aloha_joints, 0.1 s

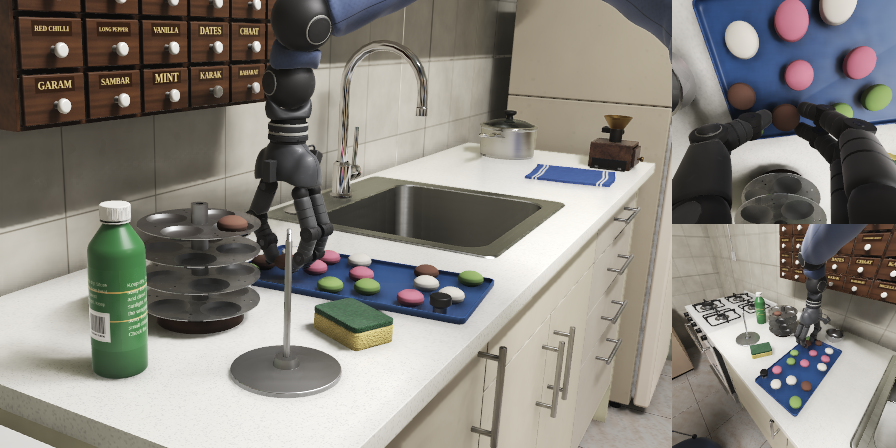R joints -37 125 22 110 -61 19 -16, 665 -531 954, 0 0 -100, -86 50 0, 31, tips 0 -27 176, 15 26 178, -15 26 177. Torso joints 641. Camera 501 608 1307, 7 -96 -25, -100 -9 4
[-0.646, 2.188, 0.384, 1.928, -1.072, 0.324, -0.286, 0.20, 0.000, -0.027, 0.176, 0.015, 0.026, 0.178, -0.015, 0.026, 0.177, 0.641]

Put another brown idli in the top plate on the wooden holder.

[-0.586, 2.210, 0.403, 1.923, -1.124, 0.388, -0.324, 0.10, 0.000, -0.021, 0.174, 0.015, 0.021, 0.176, -0.015, 0.022, 0.176, 0.641]
